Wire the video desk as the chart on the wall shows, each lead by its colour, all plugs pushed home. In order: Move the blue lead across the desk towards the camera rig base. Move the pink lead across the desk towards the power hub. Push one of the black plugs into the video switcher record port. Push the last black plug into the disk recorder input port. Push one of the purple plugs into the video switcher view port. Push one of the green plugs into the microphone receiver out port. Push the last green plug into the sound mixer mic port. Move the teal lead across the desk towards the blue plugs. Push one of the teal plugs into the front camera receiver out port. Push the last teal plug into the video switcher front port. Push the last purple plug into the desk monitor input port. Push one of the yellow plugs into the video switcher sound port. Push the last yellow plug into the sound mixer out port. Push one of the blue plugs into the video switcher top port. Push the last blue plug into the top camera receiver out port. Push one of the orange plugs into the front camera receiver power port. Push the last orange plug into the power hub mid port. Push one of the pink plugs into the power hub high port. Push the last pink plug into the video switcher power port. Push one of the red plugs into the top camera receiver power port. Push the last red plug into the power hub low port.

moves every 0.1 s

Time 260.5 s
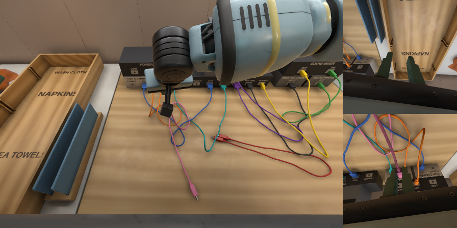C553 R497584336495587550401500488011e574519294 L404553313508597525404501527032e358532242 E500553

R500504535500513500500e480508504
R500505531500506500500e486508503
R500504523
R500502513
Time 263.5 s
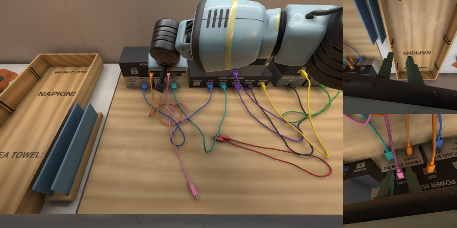C553 R499588360500584554400500501029e566525296 L404553313509597524406500534029e358532242 E500553

R502488481 L501500499500520500500
R509480470499500500500 L500500499500517500500
R519475463498499500500e530476491 L501500499500512500500
R536476465496497499500e544477487 L501500500500507500500
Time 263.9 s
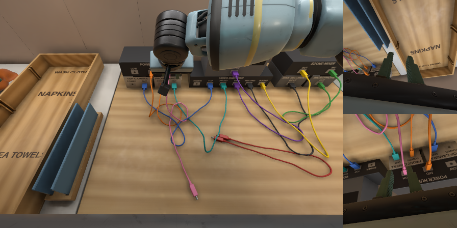C553 R503580348500584554400500500029e574518293 L405553313515597521418501557029e358532241 E500553

R551480472495496499500e554484483
R559483477494496500500e561491478
R560485479494496500503e561495473
R561484479494496499500e557497469
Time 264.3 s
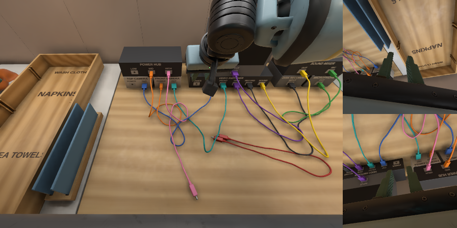C553 R526572337497588547400500494032e599513284 L405553313516597521419501559029e358532241 E500553

R561484479493495499500e555499464
R562484479493495499500
R562485479494496499500 L500499500
R562484479494496499500
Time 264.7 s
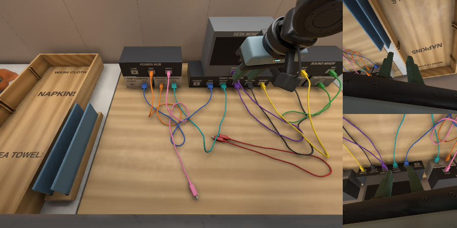C553 R553565327495592539401500487032e622515267 L405553313516597521419501558029e358532241 E500553

R561484479494495499500
R561484480494495499500
R560485480494496498500
R558485481494496498500
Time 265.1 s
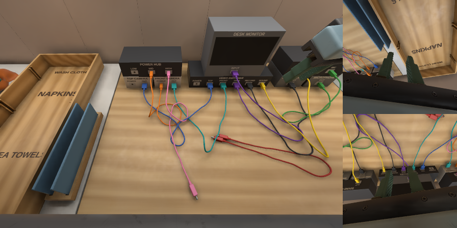C553 R579558318494595531402500480032e637521248 L405553313516596521419501558029e358532241 E500553

R553486482495496499500e516518471
R541490486496497499500
R528494491497498499500
R514496496
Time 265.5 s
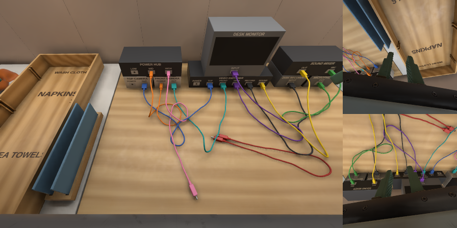C553 R597553311493596526403500475032e642527238 L405553313516597521419501558029e358532242 E500553

hold
hold
hold
B500499500
B500497500
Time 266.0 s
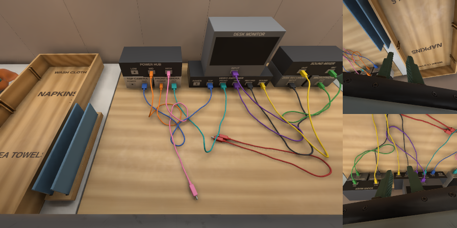C553 R598553311493596525403500475032e642527238 L405553313516597521419501558029e358532241 E500553

B499493500
B497489500
B496485500
B496481500
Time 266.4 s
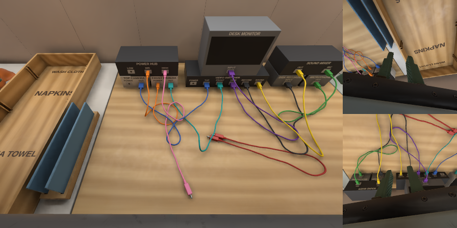C553 R598553311494596525403500475032e642527238 L405553313516597521419501558029e358532242 E500553

B495478500
B494475500
B494472500
B494470500
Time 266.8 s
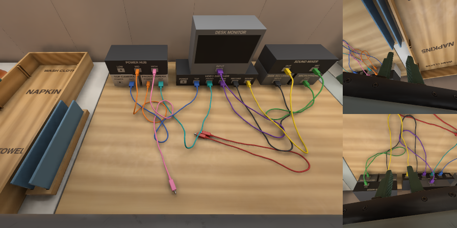C553 R598553311494596525403500475032e642527238 L405553313516596521419501558029e358532242 E500553

B493467500
B492465500
B492464500
B492463500
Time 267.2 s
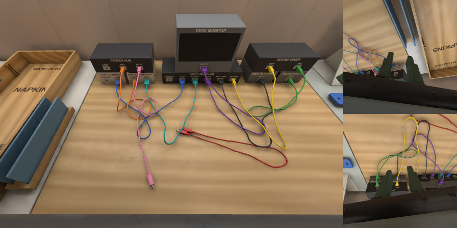C553 R598553311493596525403500475032e642527238 L405553313516597521419501558029e358532242 E500553

B492463500
B491462500
B491462500
B492462501
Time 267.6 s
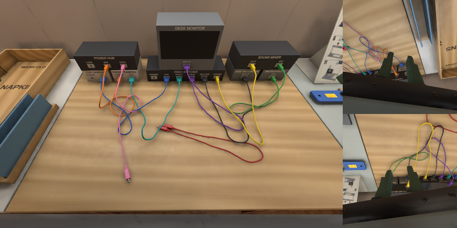C553 R598553311493596525403500475032e644527237 L405553313516597521419501558029e360532241 E500553

B492463500
B492465500
R500500500 B492467500
B493468500
